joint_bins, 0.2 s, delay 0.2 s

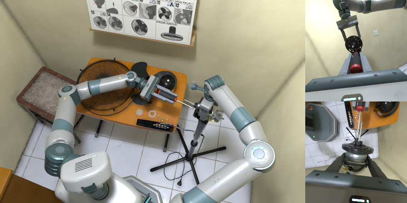R joints 113 32 -110 93 -72 83 -32, 640 -181 984, 0 -2 -100, 100 -2 0, 81. L joints 57 39 -67 91 -24 42 81, 632 -1 956, 1 -100 3, -99 -2 -15, 30. Torso joints 627. Base. Camera 37 -262 2259, 36 24 -90, 50 -87 -3

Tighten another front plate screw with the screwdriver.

128 128 128 128 128 128 128 142 136 129 116 127 142 127 177 40 128 128 128 128
